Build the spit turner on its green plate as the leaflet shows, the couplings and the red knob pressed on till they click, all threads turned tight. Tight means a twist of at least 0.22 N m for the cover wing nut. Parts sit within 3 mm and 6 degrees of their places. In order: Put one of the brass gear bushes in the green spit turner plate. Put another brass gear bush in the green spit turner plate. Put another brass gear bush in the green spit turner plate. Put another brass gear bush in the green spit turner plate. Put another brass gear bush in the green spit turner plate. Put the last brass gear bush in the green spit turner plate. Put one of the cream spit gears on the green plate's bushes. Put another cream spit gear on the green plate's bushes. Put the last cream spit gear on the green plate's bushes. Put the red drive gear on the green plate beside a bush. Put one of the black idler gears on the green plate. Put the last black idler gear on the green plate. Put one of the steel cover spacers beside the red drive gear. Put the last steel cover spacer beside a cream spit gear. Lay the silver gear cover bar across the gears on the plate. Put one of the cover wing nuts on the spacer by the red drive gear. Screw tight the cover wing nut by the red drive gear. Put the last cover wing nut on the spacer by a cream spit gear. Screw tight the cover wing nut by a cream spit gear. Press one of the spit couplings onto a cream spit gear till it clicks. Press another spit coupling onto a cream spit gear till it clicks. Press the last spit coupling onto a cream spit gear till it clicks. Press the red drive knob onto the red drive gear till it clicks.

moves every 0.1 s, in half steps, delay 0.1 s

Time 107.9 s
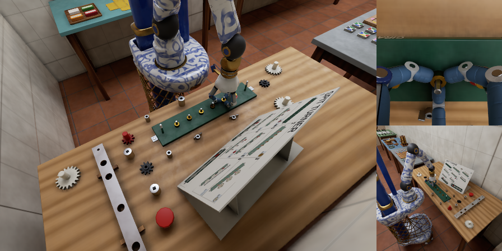C555 R534646376500600500600500502015t500483632i514507632m488506632e501518411

Rt500499500i501500500m500501500
Rt500498500i502501500m499501500
Rt500498499m498501499
R500496500t500497500i502501500m497501500
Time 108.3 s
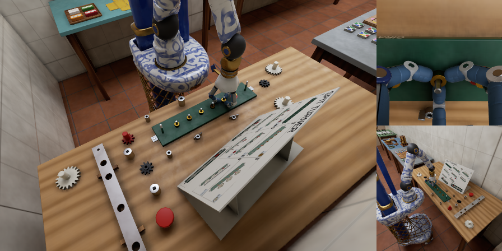C555 R534646376500600500600500502018t500482633i515508632m487507633e501518411

R500482500t500493500i507504500m491505500
R502466501t500491500i508505500m490506500
R513452510i507505500
R528444523t500497500
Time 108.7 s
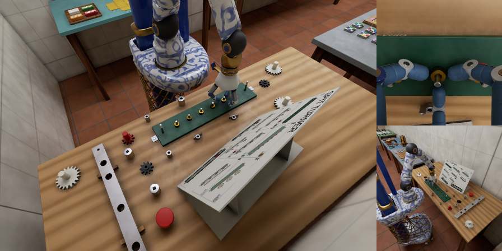C555 R534642376500600500600500502032t500475632i520511632m480511632e499517414

R554446543500502500500m498502500
R573456558
R586470568
R589480570
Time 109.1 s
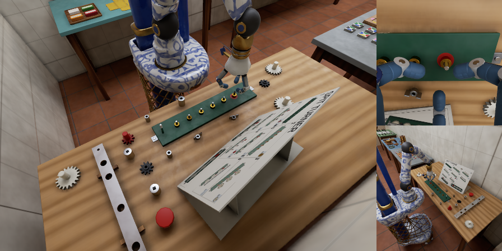C555 R545631384500600499600500501040t500472632i524514632m476514632e497514421

R591490571503502499500
R591496571
R591498571501502498500
R590500572
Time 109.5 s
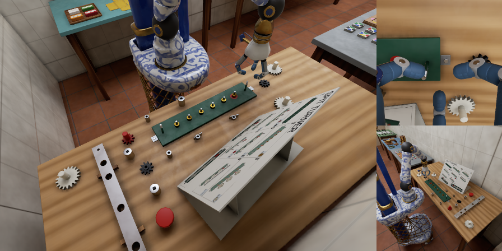C555 R565628399499600500600501500041t500472632i524514632m476514632e505517423

R590500572501502498500
R590502572
R586506568501502498500
R578512561
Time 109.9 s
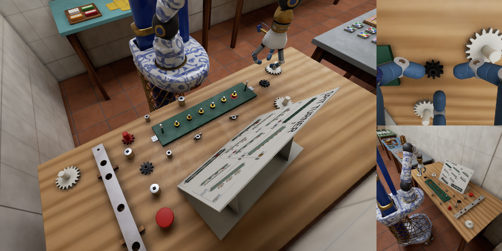C555 R585628415499600500600501498041t500472632i524514632m476514632e518522425

R563520550
R545526538
R526528522
R509524508
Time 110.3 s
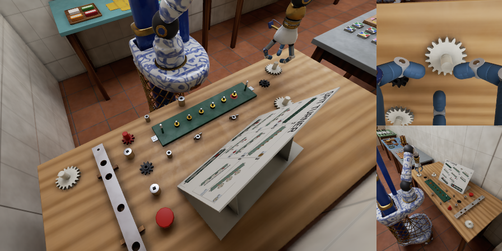C555 R599632426499600500600501498041t500472632i524514632m476514632e529530427

R502514501
hold
hold
hold
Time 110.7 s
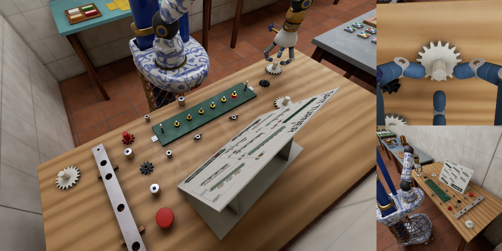C555 R601636427500600500600500498041t500472632i524514632m476514632e531531428

hold
R500508496500502500500t500504500i498499500m502499500
R501518494t500506500i496498500m504497500
R500528496
R500534500t500503500i496498500m504497500
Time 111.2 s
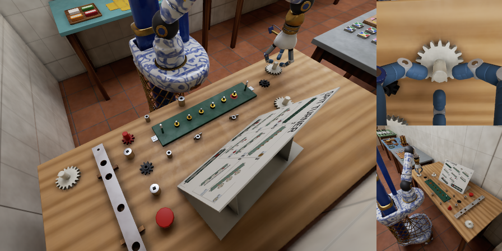C555 R601638426500600500600500497034t500476632i522513632m478513632e532532427

R499530502t500502500i496497500m504498500
R500518500t500502500m504498500
Rt500503500i496497500m504498500
Rt500503500i496498500m504498500
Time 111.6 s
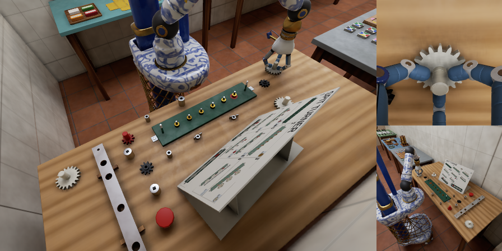C555 R601644426500600500600500497026t500479632i518510632m482510632e535534427

Rt500503500i496498500m504498500
Rt500504500i496498500m504498500
Rt500504500i496498500m504497500
R500498500t500499500i499500500m501500500
R500488500t500501499i497498498m503498498
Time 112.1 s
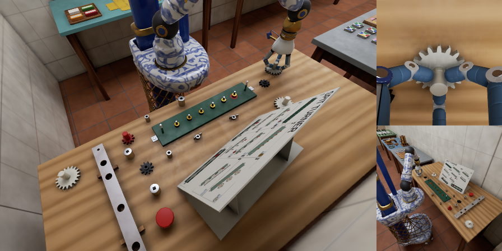C555 R601644426500600500600500497017t500483633i514508633m486508633e535534427

R498474499t500503497i494497495m506497495
R491454495t500505496i493496494m508496494
R481438485t500505497i493496495m507496495
R459436467500498500500i494497497
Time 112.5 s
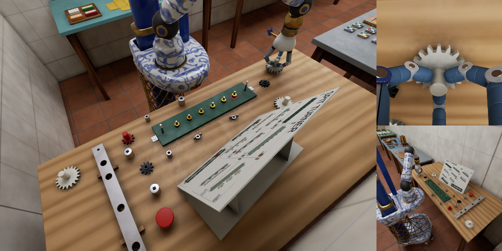C555 R600638426500600500600500497016t500483632i513508632m487507632e532532427

R435440449t500504498
R417452436499498502500
R407466428499498502500
R405480425
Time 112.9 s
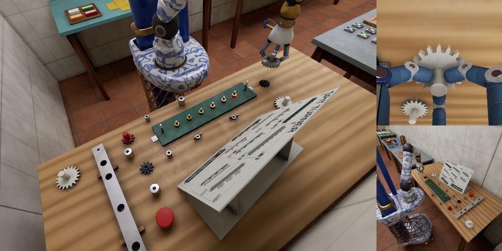C555 R587626416501600500600499498015t500483632i513507632m487507632e518522425

R403490424499498502500
R402496423499496502500
R402498423
R402500423501498503500
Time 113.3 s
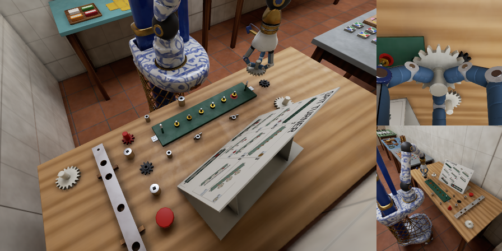C555 R566623400501600500600499500015t500483632i513507632m487507632e503516424

R402502425501498503500
R406508427499498502500
R413514431
R431522447499498502500
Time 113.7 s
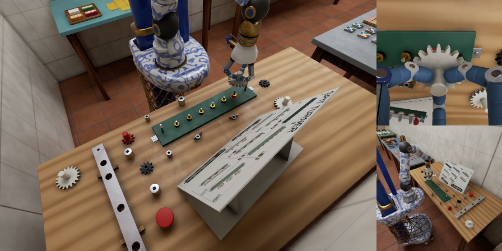C555 R545624385501600500600499502015t500483632i513507632m487507632e493513424

R450530462
R474530478
R489526491
R498514499
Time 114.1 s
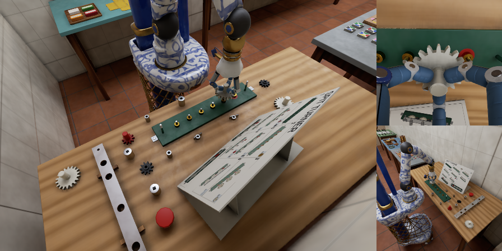C555 R534630376500600500600500503015t500483632i513507632m487507632e492514421

R500504500
hold
hold
R500500500
R502502501
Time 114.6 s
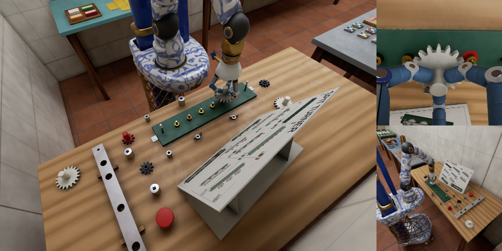C555 R534632376500600500600500502015t500483632i513507632m487507632e493514420

R502506501502502501500
R502508501
R500508500
R500508500
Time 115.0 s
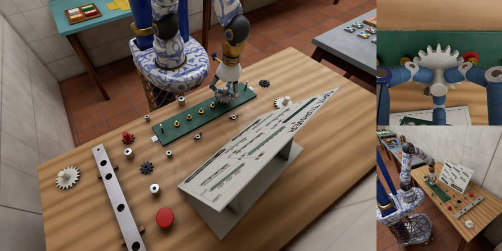C555 R534633376499600501600501502015t500483632i513507632m487507632e494514419

R500508500
R500510500
R499510502
R499508502i494496496m506497497
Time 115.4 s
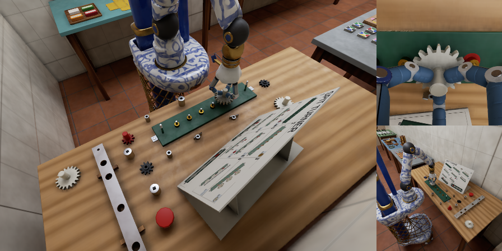C555 R534635376500600501600500502015t500483632i513507632m487507632e495515417

R500508500
R500510500
R500510500
R500508500
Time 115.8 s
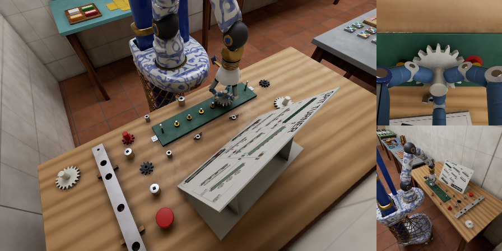C555 R534637376500600501600500502015t500483632i513507632m487507632e496516416

R500506500
hold
R500500500
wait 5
R500498500t500503498i495498497m505497497
Rt500501499i498499499m502499499
Rt500499500i501500500m499500500
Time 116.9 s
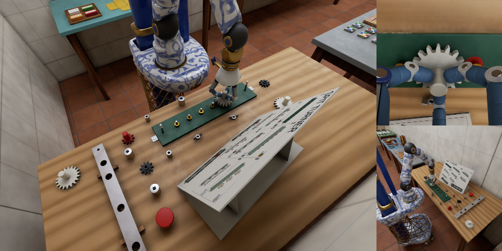C555 R534638376500600501600500502016t500483632i513507632m487507632e496516416

Rt500499500i501500500m499501500
Rt500498500i501501500m499501500
R498496499t500498500i502501500m498501500
R498480499t500495500i505503500m495503500
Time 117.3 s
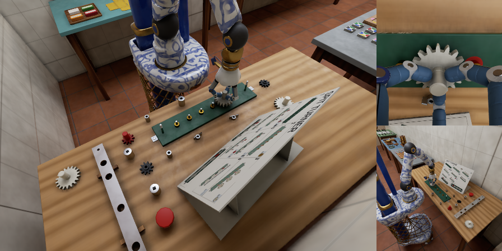C555 R534638376500600501600500502019t500481632i515508632m486508632e496516416

R503464499t500491500i509506500m490506500
R516450500
R538446499500498500500
R575460495500496500500
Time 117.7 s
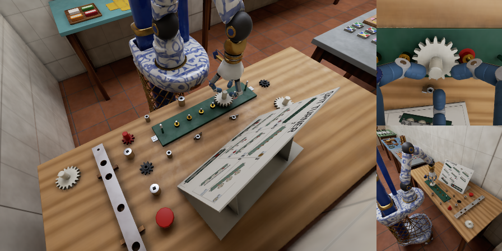C555 R536629376500600500600500502038t500472632i523513632m477513632e494514419

R604480491500496500500
R623492490500496500500
R622500492501496498500
R622504492499494497500
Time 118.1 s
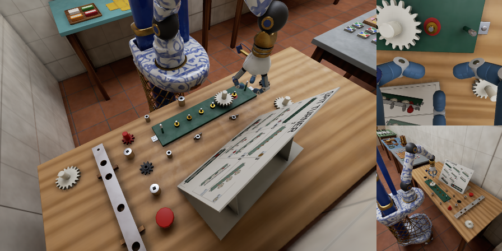C555 R559625374499600501600501505041t500471632i524514632m475514632e502518415

R623506490499494497500
R618512492499496497500
R606522492499496497500
R583532492
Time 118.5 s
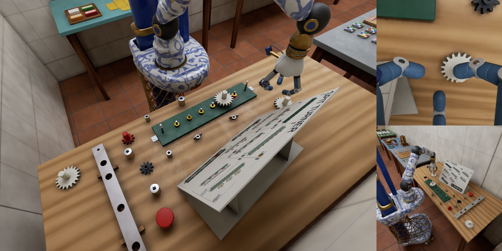C555 R585627371499600501600501509041t500471632i524514632m475514632e519529407

R559538494499498497500
R534536497
R513528498
R501516498
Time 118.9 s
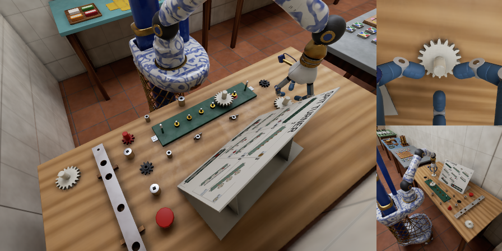C555 R596634370499600501599501510041t500471632i524514632m475514633e529539404

hold
R500500500
hold
R500500500t500504500i498499500m502499500
R500508500t500506500i496498500m504498500
R498518499
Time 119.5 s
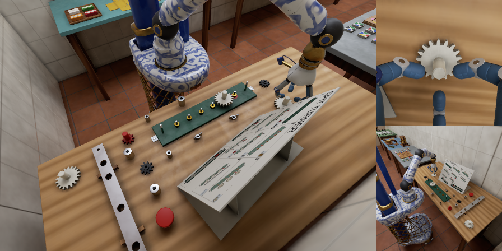C555 R596635370500600500599500510040t500472632i524514632m476514632e530540403

R498530499t500504500i496498500m504497500
R500536500i496498500m504497500
R500530500t500502500i496498500m504497500
R500518500t500502500i496498500m504498500
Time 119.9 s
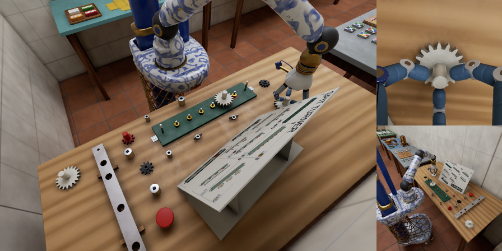C555 R596641370500600500599500510029t500478632i519511632m480511633e531542402

Rt500503500i496498500m504498500
Rt500503500i496497500m504498500
Rt500504500i496497500m504498500
R500500500t500504500i496497500m504498500
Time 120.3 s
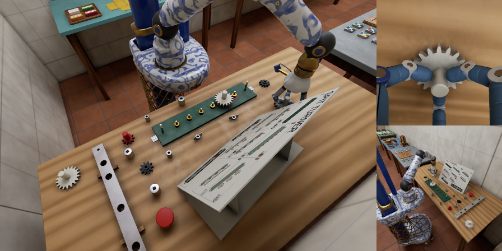C555 R596644370500600500599500510020t500481632i515509632m485509633e532543402

Rt500504500i501500500m500500499
R500498500t500500499i497499498m503499498
R500488500t500502498i494497496m506497496
R498472499t500503497i491495495m508495495
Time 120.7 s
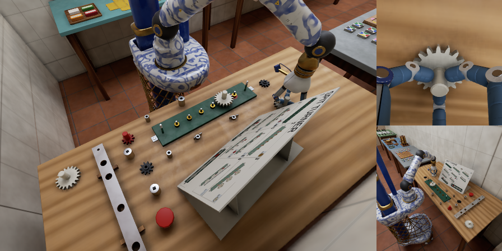C555 R596644370500600500599500510017t500484633i515508633m486508633e532543402

R489452498i492496495
R474438497
R444434493500502500500i494497496
R415440491500504500500m507497496
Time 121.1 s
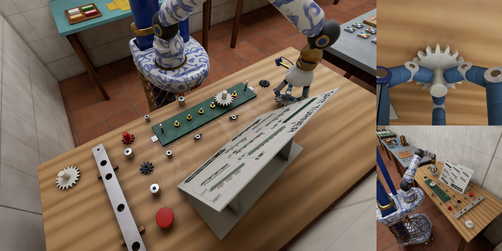C555 R593634370500600500600500510015t500483632i513507632m486507632e528538404

R394454487499504502500
R381468487501504503500
R377480485501504503500
R373488484501504503500
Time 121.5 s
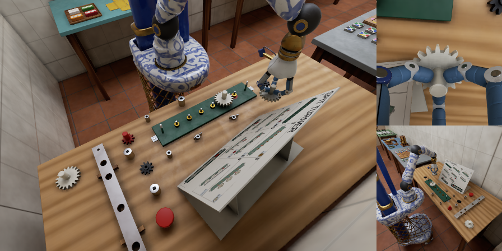C555 R572624368501600500600499507015t500483632i513507632m487507632e512524408

R370494485502504501500
R373498484502504501500
R371500483501506503500
R371502483
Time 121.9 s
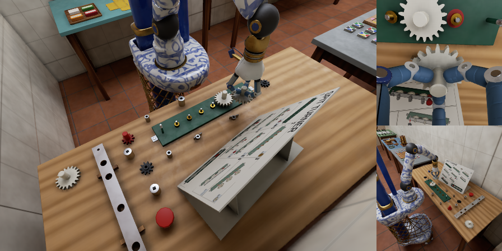C555 R545623365501600500600499504015t500483632i513507632m487507632e497516414

R381506487499504502500
R390514487499504502500
R409524489
R436530491501502503500
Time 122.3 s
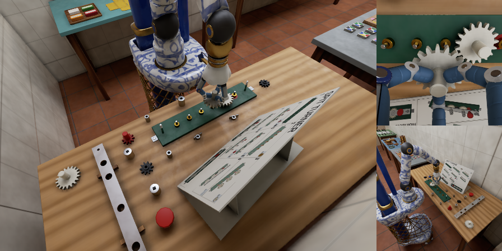C555 R518625363501600500600499501015t500483632i513507632m487507632e487513419

R464532495
R485526498
R496516500
hold
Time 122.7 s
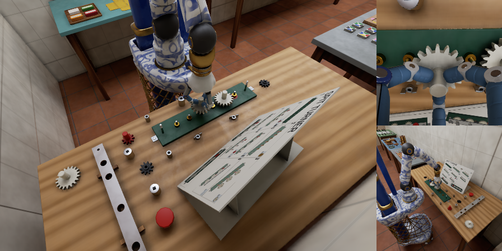C555 R509631362500600500600500500015t500483632i513507632m487507632e486514417

hold
hold
R502500501500502500500
R503502502
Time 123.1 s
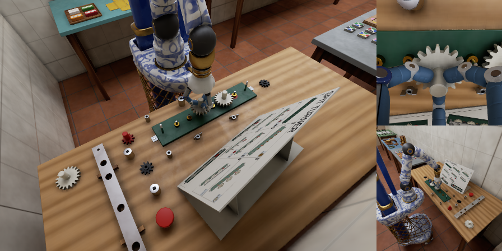C555 R509632362500600500600500500015t500483632i513507632m487507632e486514416

R504506500500502500500
R504508500
R502508501
R499508502
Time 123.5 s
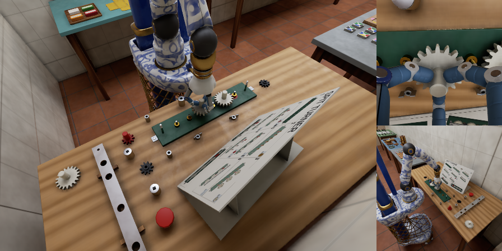C555 R510633362500600500600500498015t500483632i513507632m487507632e487514415

R498510499
R500510500
R500508500
R500508500
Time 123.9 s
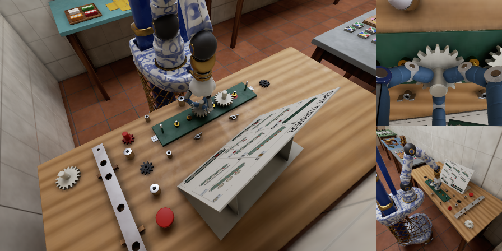C555 R510635362500600500600500498015t500483632i513507632m487507632e487515414

R500510500
R500510500
R500508500
R500508500
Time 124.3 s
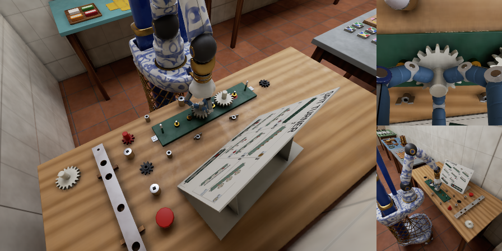C555 R510637362500600500600500498015t500483632i513507632m487507632e488515412

R500508500
hold
R500500500
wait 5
R500498500i495498497m505498497
Rt500501499i498499499m502499499
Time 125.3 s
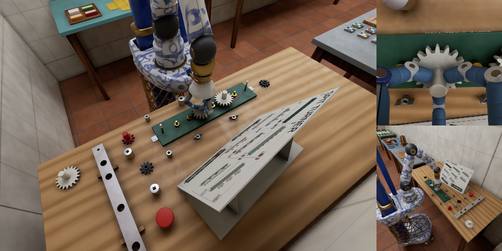C555 R510638362500600500600500498015t500483632i513507632m487507632e488515412

Rt500499500i501500500m499500500
Rt500498500i501501500m499500500
R500498500t500498500i501501500m499501500
R500496500t500498500i502501500m498501500
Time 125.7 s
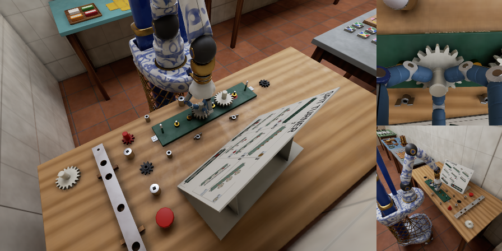C555 R510638362500600500600500498019t500481632i515508632m485508633e488515412

R500482500t500495500i506503500m494504500
R498464499t500491501i509506500m491506500
R486446492
R469440482
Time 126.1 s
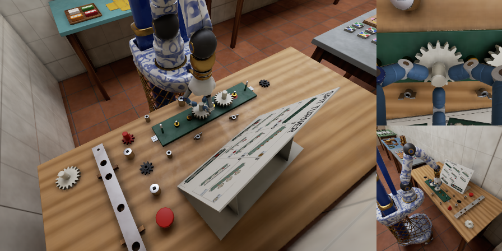C555 R509633362500600500600500498033t500474632i521512632m479512633e487514415

R436452463500498500500
R407470444500496500500i501501500m499501500
R393488438500496500500
R389496436499496502500
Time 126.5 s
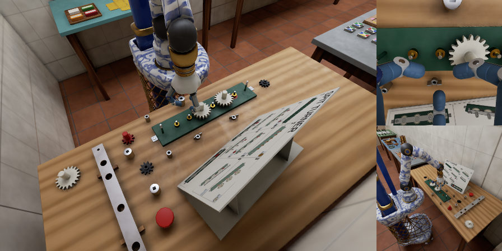C555 R494624353501600500600499500041t500471633i524514632m476514633e482513418

R389500436499496502500
R387502435499496502500
R387502435499494502500
R387500435499494502500
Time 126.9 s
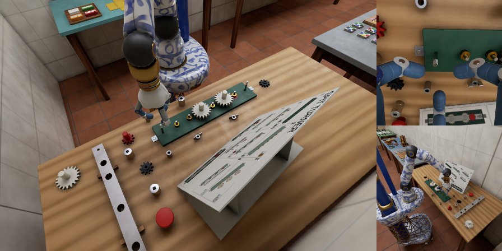C555 R470623340501600500600499503041t500471633i524514632m476514633e478516408

R389502436499496502500
R389502436499496502500
R387502435499496502500
R389502436497496501500
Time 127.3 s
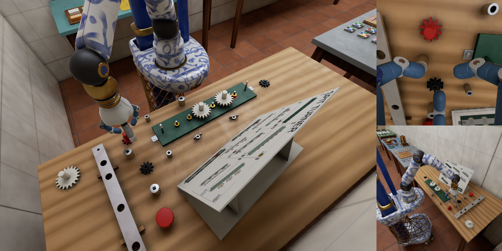C555 R445623326501600501600499507041t500471633i524514632m476514633e470522395

R389502436497496501500
R387502435497494501500
R390508434
R392512435498496503500
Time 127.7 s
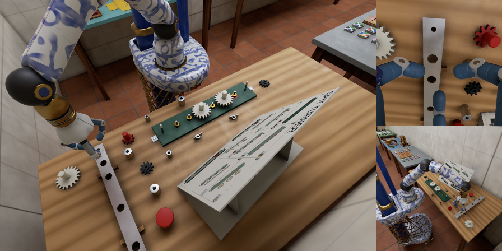C555 R421623313501600500599499511041t500471633i524514632m476514633e458534383

R397520438
R406528443497498501500
R428536456497498501500
R449542468497498501500
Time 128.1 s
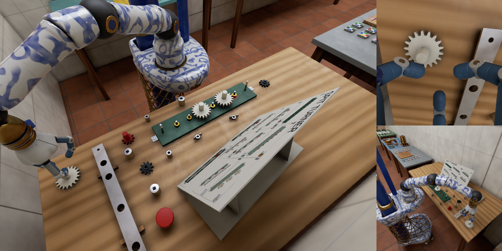C555 R399628301500600500599500513041t500471633i524514632m476514633e443556371

R472540481
R489532491
R499516497
hold
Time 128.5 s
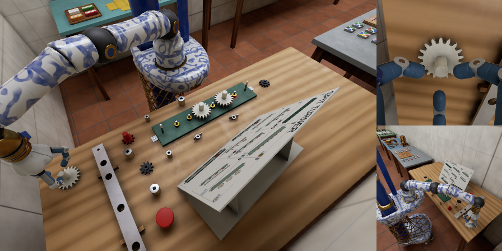C555 R394635298500600499599500514041t500471633i524514632m476514633e437573368

hold
hold
R501508503500498500500t500506500i496497500m504497500
R501518505503498499500
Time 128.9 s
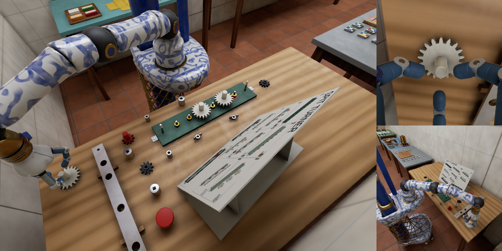C555 R394636298500600499599500514041t500471633i524514632m476514633e437572368

R501528503t500505500m504497500
R500534500500500500500t500503500i496498500m505498500
R500530500t500503500i496498500m505498500
R500518500i496498500m505498500
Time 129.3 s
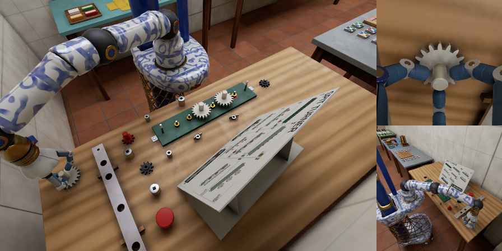C555 R394642298500600500599500515028t500478633i520511632m481511633e437573367

Rt500503500i496498500m504497500
Rt500504500i496498500m504497500
Rt500504500i496498500m504497500
Rt500504500i496497500m505497500
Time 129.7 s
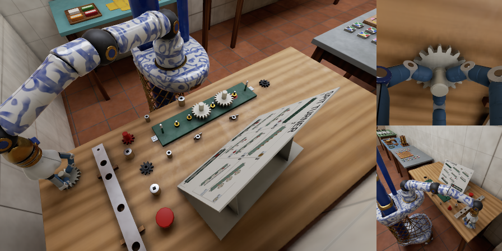C555 R394644298500600500599500515019t500482633i515509633m486508633e437574367

Rt500500499i500500499m501500499
Rt500501498i497498497m503498497
Rt500504497i494497496m506497495
R500498500t500505497i492496495m508496495
R502488501
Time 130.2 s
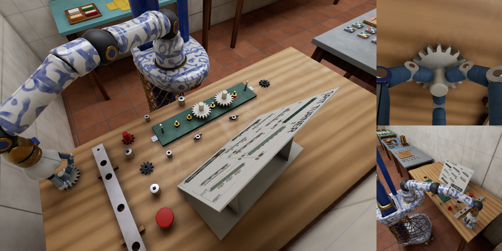C555 R394644298500600500599500515016t500483632i514508632m487507632e437574367

R502474501
R509456505
R521442512500502500500
R544434523m506496496
